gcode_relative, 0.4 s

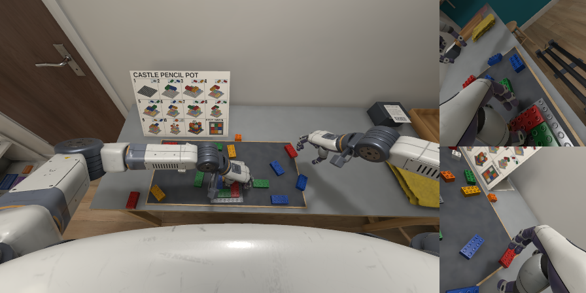R 426 -338 142, 0 0 -100, 87 49 0, 54, tips 15 12 124, 23 82 125, 6 81 125, -10 40 66, -21 39 60. L 342 -74 58, 0 0 -100, 2 100 0, 40, tips 15 -19 124, 24 -74 126, 6 -74 125, -10 -41 62, -21 -39 56. Base. Head -1 58. Camera 119 -1 696, 53 -1 -85, -2 -100 0

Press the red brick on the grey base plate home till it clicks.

T1 G91 G1 X0.0 Y0.0 Z0.0 A0.0 B0.0 C0.0 S54.0
T2 G91 G1 X-5.9 Y-15.1 Z-9.4 A0.0 B0.0 C0.0 S40.3
T2 M100 (ring) 0.1 0.2 2.3
T2 M100 (little) 0.7 0.1 2.1
